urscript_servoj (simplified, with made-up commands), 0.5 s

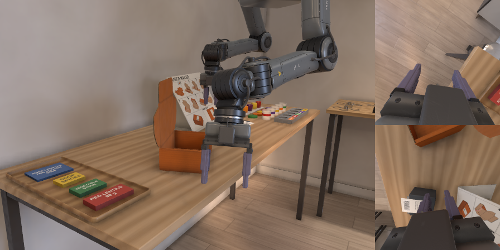R joints -36 16 -18 126 -29 -86 -5, 177 -159 178, 0 -1 -100, 85 -53 0, 34. L joints -8 8 24 89 0 -72 40, 374 512 126, 13 25 -96, 89 -46 0, 77. Torso joints 730. Base. Camera 612 1085 402, -25 -94 -24, -97 25 2
right: servoj([-0.6263, 0.2869, -0.3128, 2.1923, -0.5028, -1.5059, -0.0852])
right: rq_move(163)
left: servoj([-0.1345, 0.1424, 0.4224, 1.5478, 0.0086, -1.2605, 0.6991])
left: rq_move(45)
set_torso([0.730])
set_base([0.000, 0.000, 0.0000])

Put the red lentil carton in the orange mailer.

right: servoj([-0.6280, 0.2875, -0.3120, 2.1927, -0.5030, -1.5048, -0.0854])
set_base([0.010, -0.008, -0.1045])
